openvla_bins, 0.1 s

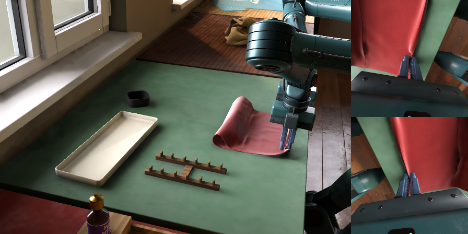R 353 16 1260, -6 88 47, -95 -20 25, 7. L 306 80 1136, -7 88 47, 94 21 -26, 6. Base. Camera 1380, 2 -89 -46

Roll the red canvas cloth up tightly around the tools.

126 128 129 128 128 128 16 127 128 129 128 128 128 17 128 128 128
